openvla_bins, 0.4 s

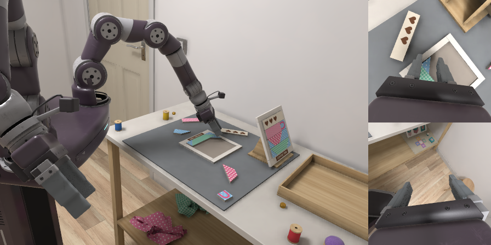R -171 127 489, 62 77 15, 23 1 -97, 94. L 148 34 1264, 51 79 35, -6 43 -90, 38. Base. Camera 1432, 5 -90 -44

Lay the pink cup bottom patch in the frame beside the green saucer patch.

128 128 128 128 128 128 255 135 148 65 124 207 167 127 128 128 128
